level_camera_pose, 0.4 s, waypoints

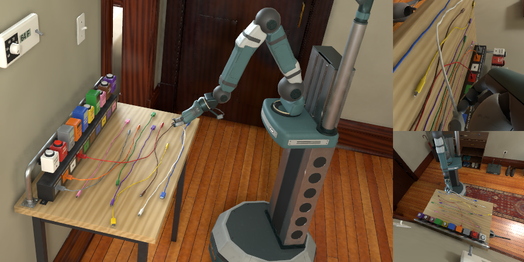R 37 1114 1739, -59 69 41, -57 0 -82, 5, tips 18 32 107, 18 60 108, 7 44 63. Base. Camera 1216, 6 55 83, 99 -11 0
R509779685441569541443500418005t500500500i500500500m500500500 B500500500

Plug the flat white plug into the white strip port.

R506769665436569532455500410000t501510495i502489494m500500499
